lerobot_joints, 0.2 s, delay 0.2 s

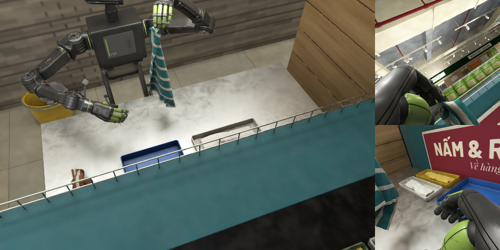R joints 82 53 -77 93 -51 44 -171, 517 -98 1048, -28 73 -63, 88 46 14, 61, tips 15 9 125, 21 85 125, 4 85 125, -12 85 121, -27 88 109. L joints 107 46 -46 108 -118 63 -140, 481 130 1424, 75 -40 -53, -47 25 -85, 0, tips 13 -45 121, 20 -55 126, 4 -50 123, -12 -48 122, -28 -50 109. Torso joints 382. Base. Camera 1597 -124 2164, -61 20 -77, 34 94 -2
{"right_j1.pos": 81.8, "right_j2.pos": 53.3, "right_j3.pos": -77.2, "right_j4.pos": 93.0, "right_j5.pos": -51.3, "right_j6.pos": 43.6, "right_j7.pos": -171.1, "right_grip.pos": 63, "right_thumb_x.pos": 15.1, "right_thumb_y.pos": 8.9, "right_thumb_z.pos": 124.6, "right_index_x.pos": 21.5, "right_index_y.pos": 84.6, "right_index_z.pos": 125.2, "right_middle_x.pos": 4.2, "right_middle_y.pos": 85.1, "right_middle_z.pos": 125.4, "right_ring_x.pos": -12.3, "right_ring_y.pos": 85.1, "right_ring_z.pos": 121.4, "right_little_x.pos": -27.5, "right_little_y.pos": 87.6, "right_little_z.pos": 109.4, "left_j1.pos": 107.2, "left_j2.pos": 46.3, "left_j3.pos": -45.7, "left_j4.pos": 107.8, "left_j5.pos": -118.0, "left_j6.pos": 63.4, "left_j7.pos": -139.7, "left_grip.pos": 0, "left_thumb_x.pos": 13.4, "left_thumb_y.pos": -45.1, "left_thumb_z.pos": 121.4, "left_index_x.pos": 20.3, "left_index_y.pos": -55.4, "left_index_z.pos": 125.8, "left_middle_x.pos": 3.9, "left_middle_y.pos": -50.0, "left_middle_z.pos": 123.0, "left_ring_x.pos": -12.2, "left_ring_y.pos": -48.0, "left_ring_z.pos": 121.6, "left_little_x.pos": -28.0, "left_little_y.pos": -50.1, "left_little_z.pos": 109.4, "t1.pos": 381.6, "forward.pos": 0.0, "left.pos": 0.0, "turn_left.pos": 0.0}

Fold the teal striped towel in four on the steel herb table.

{"right_j1.pos": 81.9, "right_j2.pos": 46.2, "right_j3.pos": -73.2, "right_j4.pos": 89.6, "right_j5.pos": -51.4, "right_j6.pos": 48.3, "right_j7.pos": -169.7, "right_grip.pos": 57, "right_thumb_x.pos": 15.2, "right_thumb_y.pos": 14.2, "right_thumb_z.pos": 124.6, "right_index_x.pos": 21.2, "right_index_y.pos": 80.7, "right_index_z.pos": 125.2, "right_middle_x.pos": 4.4, "right_middle_y.pos": 82.2, "right_middle_z.pos": 125.4, "right_ring_x.pos": -12.0, "right_ring_y.pos": 84.7, "right_ring_z.pos": 121.4, "right_little_x.pos": -27.4, "right_little_y.pos": 85.2, "right_little_z.pos": 109.5, "left_j1.pos": 103.5, "left_j2.pos": 47.7, "left_j3.pos": -42.9, "left_j4.pos": 104.8, "left_j5.pos": -108.8, "left_j6.pos": 56.3, "left_j7.pos": -148.3, "left_grip.pos": 0, "left_thumb_x.pos": 18.6, "left_thumb_y.pos": -64.0, "left_thumb_z.pos": 112.1, "left_index_x.pos": 19.9, "left_index_y.pos": -39.5, "left_index_z.pos": 119.4, "left_middle_x.pos": 4.3, "left_middle_y.pos": -46.7, "left_middle_z.pos": 121.2, "left_ring_x.pos": -12.2, "left_ring_y.pos": -48.0, "left_ring_z.pos": 121.6, "left_little_x.pos": -27.9, "left_little_y.pos": -50.1, "left_little_z.pos": 109.4, "t1.pos": 382.4, "forward.pos": 0.0, "left.pos": 0.0, "turn_left.pos": 0.0}
